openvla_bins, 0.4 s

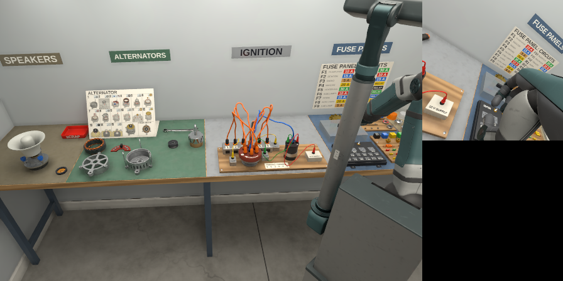R 625 -41 1346, -5 71 70, 21 -68 70, 8, tips 18 30 107, 18 63 108, 6 44 74. Base. Camera 1895, -2 -81 -58

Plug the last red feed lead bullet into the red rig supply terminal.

128 128 128 128 128 128 22 128 128 128 128 128 128 128 128 128 128 128 175
